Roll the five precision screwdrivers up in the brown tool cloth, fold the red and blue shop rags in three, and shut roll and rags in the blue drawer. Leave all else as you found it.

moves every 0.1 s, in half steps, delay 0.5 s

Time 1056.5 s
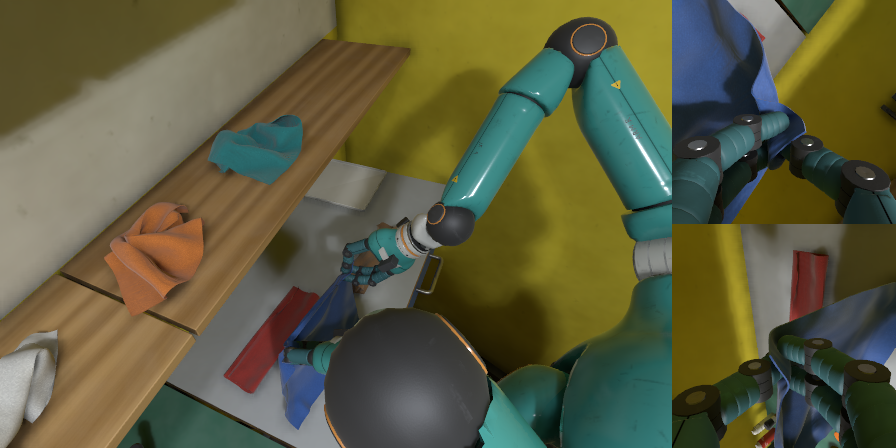C545 R493652369432570520564571471000t500495646i512504647m488504648e580566394 L469656328424554536436431466000t500501645i512495647m488492648e504559274

R533478485495500491500e531482495 L539470474501496494500e531466471
R533484485495500491500e527498506 L541478474501496492500e528474474
R525488486497500491500e520506511 L535484481501496492500e520480477
R516482490499500496500e517502507 L524480490e523480481
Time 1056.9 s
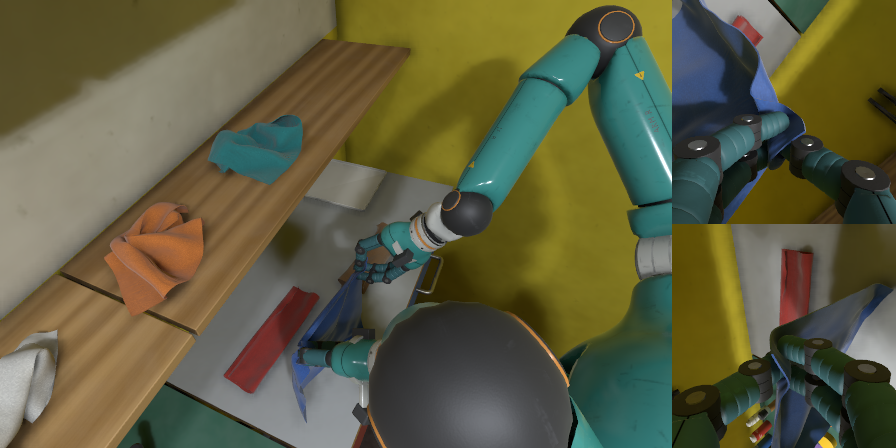C545 R500646366435574518568567469000t500495646i512504647m488504648e586562394 L476648323424554535436432466000t500501645i512495647m488492648e510551269

L513492494e513490494
R502500498 Le504496499
hold
hold
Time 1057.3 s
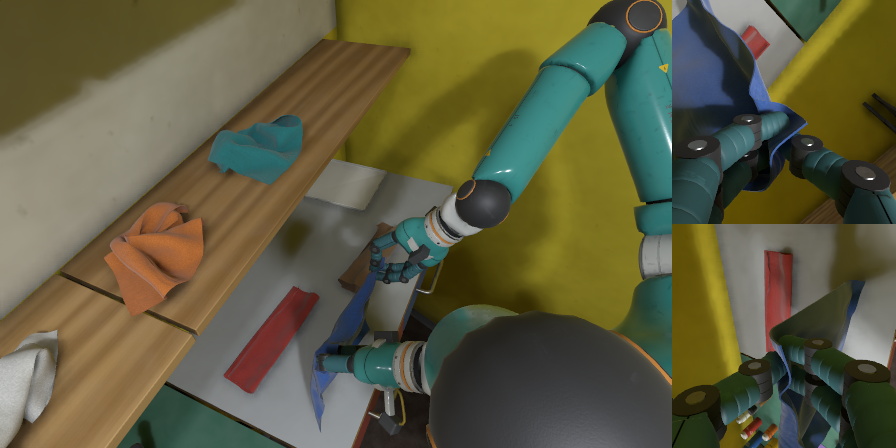C545 R507642362440578517571562467000t500495646i512504647m488504648e592559393 L485643318426558534433435463000t500501645i512495647m488492648e516545264

hold
R500498500
hold
hold
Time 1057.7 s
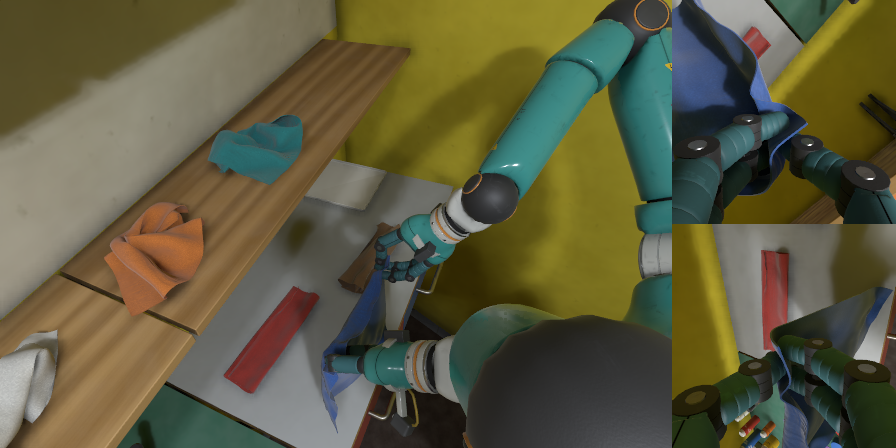C545 R508641361441579516572561467000t500495646i512504647m488504648e594559394 L487641317426558534433436463000t500501645i512495647m488492648e519542261

hold
hold
hold
hold
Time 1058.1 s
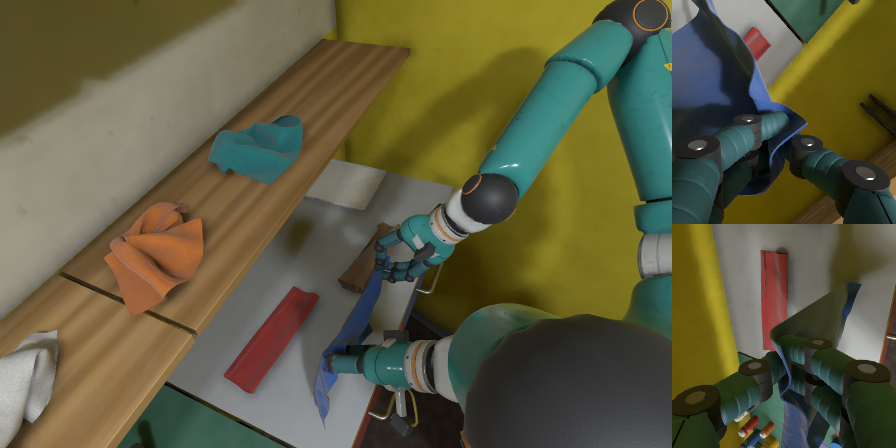C545 R508641361441579516572561467000t500495646i512504647m488504648e594559394 L487641317426558534433436463000t500501645i512495647m488492648e519542261

hold
hold
hold
hold
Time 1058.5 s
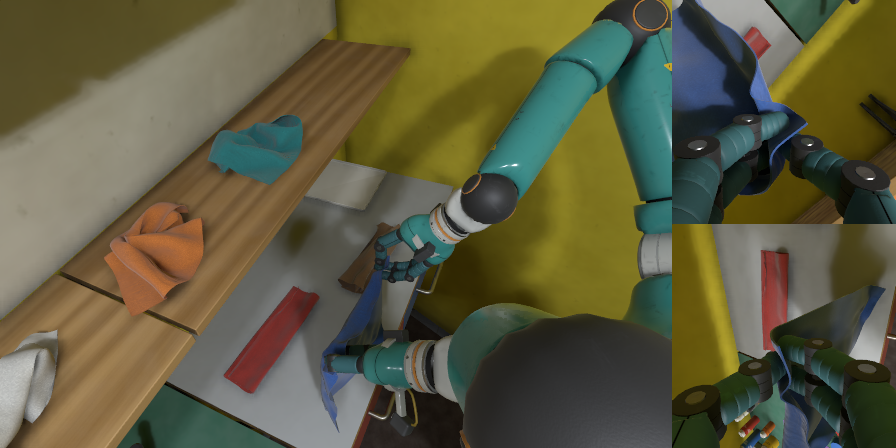C545 R508641362441579516572561467000t500495646i512504647m488504648e594559394 L487641317426558534433436463000t500501645i512495647m488492648e519542261

hold
hold
hold
hold
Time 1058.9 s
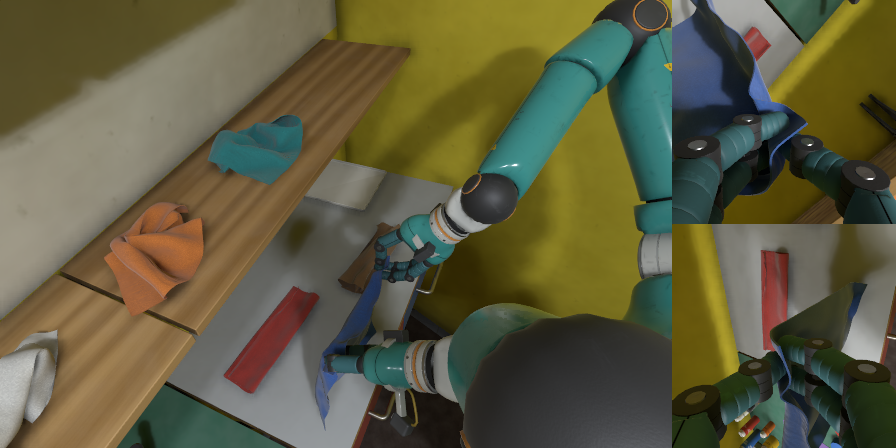C545 R508641362441579516572561467000t500495646i512504647m488504648e594559394 L487641317426558534433436463000t500501645i512495647m488492648e519542261

hold
hold
hold
hold
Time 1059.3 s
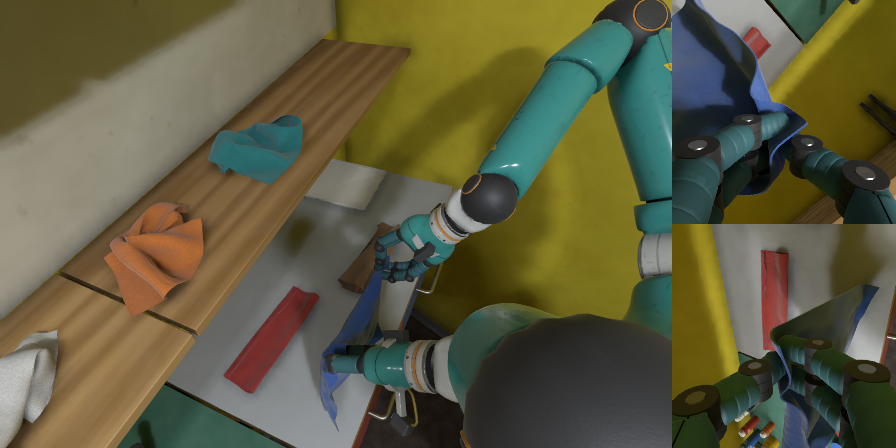C545 R508641362441579516572561467000t500495646i512504647m488504648e594559394 L487641317426558534433436463000t500501645i512495647m488492648e519542261

hold
hold
hold
hold
